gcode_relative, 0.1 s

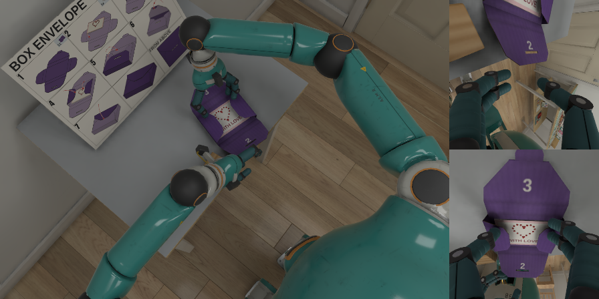R 559 -158 834, -31 5 -95, -6 -100 -3, 73, tips 0 -46 145, 12 44 147, -12 44 146. L 385 -97 863, -9 -69 -72, -3 -72 70, 40, tips 0 29 145, 12 -28 147, -12 -28 147. Base. Camera 258 115 1748, 21 -21 -96, -70 -71 0

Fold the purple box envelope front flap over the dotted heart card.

T1 G91 G1 X0.0 Y0.0 Z0.0 A0.0 B0.0 C0.0 S72.7
T2 G91 G1 X-2.0 Y-5.3 Z-1.2 A-0.1 B0.4 C0.2 S40.0
